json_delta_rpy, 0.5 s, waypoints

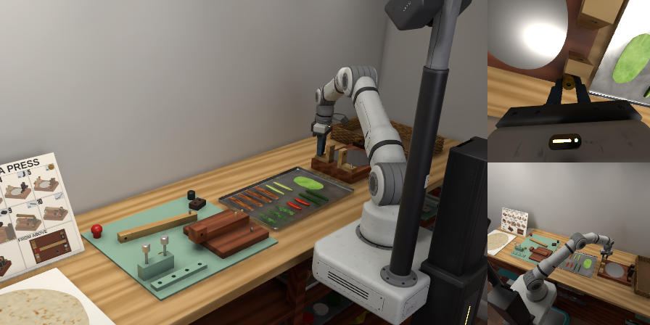R 625 -409 80, 0 -1 -100, -36 93 -1, 25. Base. Camera -612 1223 890, 66 -64 -40, -69 -73 4

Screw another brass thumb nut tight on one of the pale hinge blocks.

{"arm": {"position": {"x": 0.2, "y": 0.0, "z": 0.2}, "rotation": {"roll": 0.6, "pitch": -0.2, "yaw": -64.3}, "grip": 0.00}, "base": {"forward": -0.1, "left": 0.0, "turn_left": 0.0}}
